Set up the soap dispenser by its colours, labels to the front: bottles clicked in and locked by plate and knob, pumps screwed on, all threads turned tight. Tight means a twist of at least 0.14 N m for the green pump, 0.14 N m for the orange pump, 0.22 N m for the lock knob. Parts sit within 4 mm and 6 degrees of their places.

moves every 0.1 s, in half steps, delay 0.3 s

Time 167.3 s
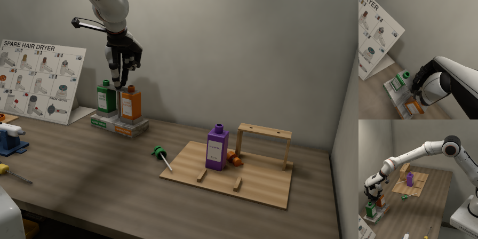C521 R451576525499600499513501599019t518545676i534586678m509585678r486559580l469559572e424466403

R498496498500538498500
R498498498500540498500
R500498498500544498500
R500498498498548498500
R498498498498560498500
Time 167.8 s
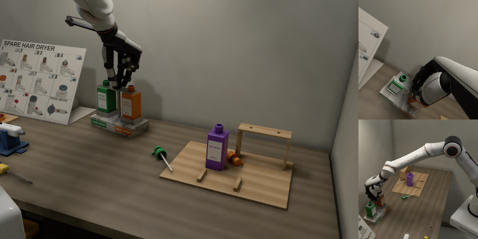C521 R451576525499600500545501589019t519545676i533586678m509586678r486561579l469559572e420465402

R500498498498568496500
R500496498500568496500
R498496498500558498500
R498498498498534498500
R500498498498512498500t506509498
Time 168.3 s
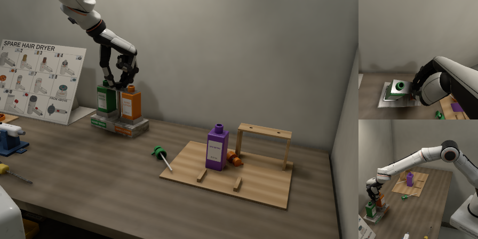C521 R451576525499600500584501554019t520545676i533586678m509586678r486561579l469559572e414469408

hold
hold
R500498496500504500500t502505499i500498499m500497499
R500496496t499500500i500499500m500499500
R500490496500478500500t499499500i500501500m500501500
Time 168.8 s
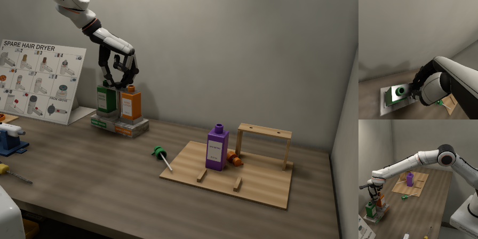C521 R451576525500600500594500535020t521545676i533586678m509586678r486561579l469559572e412473413

R500482496500450500500t500498500i500502500m500501500
R502482496500438500500t500498500i500502500m500502500
R502488496502436500500t500497500i500503500m500503500
R502496496502436502500t500496500i500506500m500506499r500498505l500498505
R500496496502444502500t501497500l500498504
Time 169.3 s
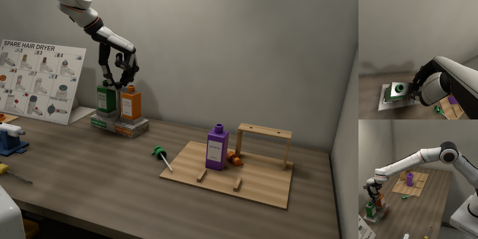C521 R450574525500600499584501555023t520543677i534588678m509588679r486561579l469559572e413470409

R502496498502452502500r500497509l501498508
R502494498502458502500r500498507l501499505
R504494498502462502500r500500505
R504496498502464502500r500500503l500500502
R502496498502464502500r500500503l500500502
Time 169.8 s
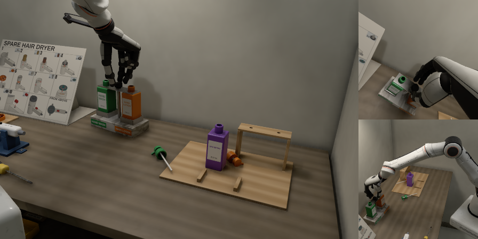C521 R450574525501600498544501590033t521539677i534594678m509594678r486558587l469556579e418465402

R502498496502464502500l500500502
R502500496502464502500r500500502l501500502
R502504498502462502500
R500508500502456502500l501499502
R502508500502458502500
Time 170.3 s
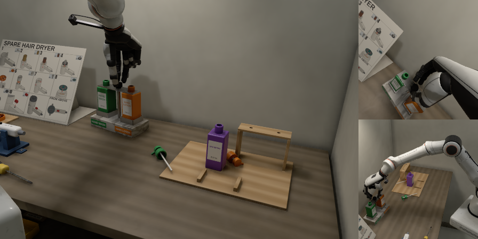C521 R451574524501600499511501599034t521539677i534594678m509594678r486558593l469556583e423465402

R502502498502474502500
hold
hold
R500498498
Rt501504500i500496500m500497500
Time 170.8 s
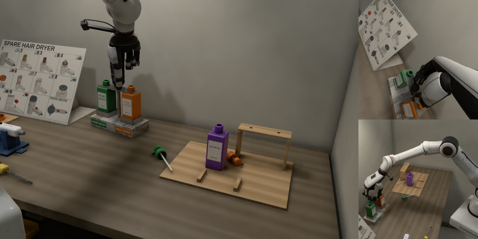C521 R451576525501600500479500598034t521539677i534594678m509594678r486557594l470555585e428469405

Rt501505500i500495500m500495500
Rt500505500i500494500m500495500
Rt500504500i500494500m500495500
Rt500499500i500494500m500495500
Ri500497500m500495500
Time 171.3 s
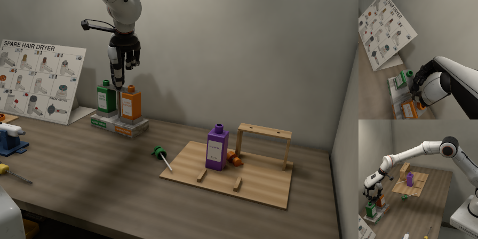C521 R451576525501600500479500598026t521543677i534590678m509591678r486557594l470555585e429470405

Ri499500500m500495500
Rt500503499i499497499m500500499
Rt501512497i499492498m500496498r500500498l500501498
Rt502519495i499489497m499493496r500500496l501500496
Rm499492497r500500496l501501496
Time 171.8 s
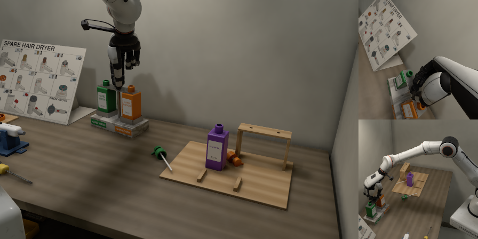C521 R451576525500600500480500598022t521542677i534586679m509585678r486557594l470555585e429470405

Ri498490497r500500496l501501496
R500498496500502500500r499500496l501501496
Rr499500496
R500498496500502500500r500501496l500500497
R500498496500502500500t502517495r500501496l500500497
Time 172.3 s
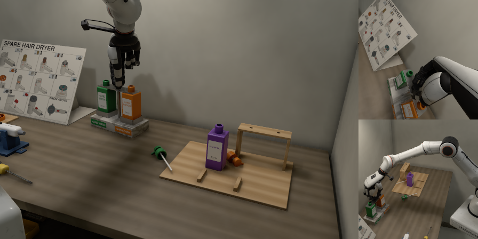C521 R451576525500600500480500598018t521545676i534584679m508584677r486557588l470557580e429470405

R500498498500502500500
R500498498500504500500r500501496l500501497
R500498496500508500500
R500498496500522500500
R500498496500536500500r499502499l500502499
